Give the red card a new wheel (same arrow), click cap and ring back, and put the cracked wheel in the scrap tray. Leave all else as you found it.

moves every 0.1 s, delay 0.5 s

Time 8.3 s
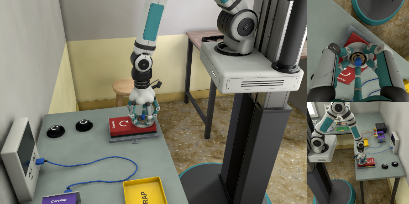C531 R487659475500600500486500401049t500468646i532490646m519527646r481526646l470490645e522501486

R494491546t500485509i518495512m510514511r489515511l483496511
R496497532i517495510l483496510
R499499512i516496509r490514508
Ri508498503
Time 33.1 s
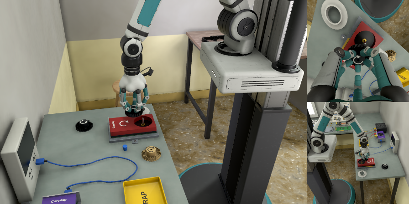C531 R481645475499600500486500401028t500479646i522493646m514519646r487518646l479494647e530494488

R501499501
hold
R500500501
R499501501
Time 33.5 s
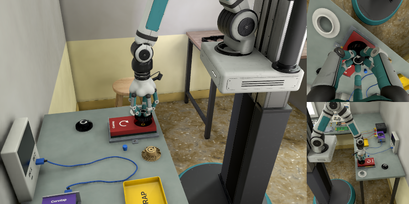C531 R488650475500600500486500401028t500479646i522493646m514519646r487518646l479494647e529495487

R500503502
R501504502
R501504501
R500504501
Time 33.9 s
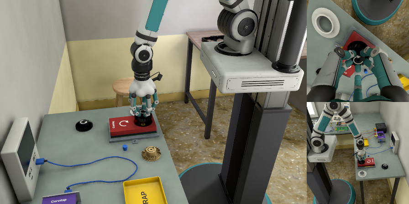C531 R488651475500600500486500401028t500479646i522493646m514519646r487518646l479494647e529496487

R500504501
R501505501
R501505501
R501504501
